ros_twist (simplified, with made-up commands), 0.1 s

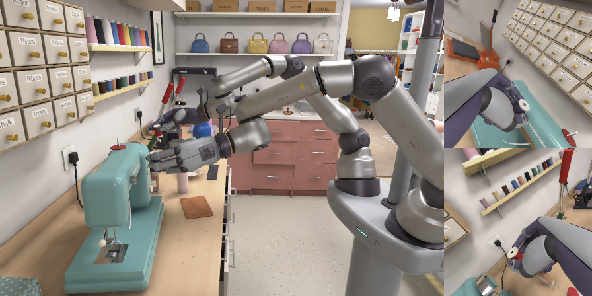R 753 -229 1047, 81 39 -43, 42 -91 -1, 20, tips 17 34 137, 24 71 138, 6 70 138, -11 28 73. L 741 105 1053, 82 -48 -31, -50 -86 -1, 24, tips 16 -29 137, 24 -70 138, 5 -70 138, -11 -29 72. Camera 688 825 1302, -14 -94 -30, -99 14 1

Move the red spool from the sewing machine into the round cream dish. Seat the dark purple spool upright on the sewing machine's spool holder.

right_twist: {linear: {x: -0.090, y: -0.166, z: -0.128}, angular: {x: -0.05, y: 0.09, z: -0.22}}
right_gripper: {position: 0.005}
right_thumb: {thumb_x: 0.000, thumb_y: 0.000, thumb_z: 0.000}
right_index: {index_x: 0.000, index_y: 0.000, index_z: 0.000}
right_middle: {middle_x: 0.000, middle_y: 0.000, middle_z: 0.000}
right_ring: {ring_x: 0.000, ring_y: 0.000, ring_z: 0.000}
left_twist: {linear: {x: 0.111, y: -0.136, z: 0.127}, angular: {x: 0.00, y: 0.00, z: -0.33}}
left_gripper: {position: 0.010}
left_thumb: {thumb_x: 0.000, thumb_y: 0.000, thumb_z: 0.000}
left_index: {index_x: 0.000, index_y: 0.000, index_z: 0.000}
left_middle: {middle_x: 0.000, middle_y: 0.000, middle_z: 0.000}
left_ring: {ring_x: 0.000, ring_y: 0.000, ring_z: 0.000}
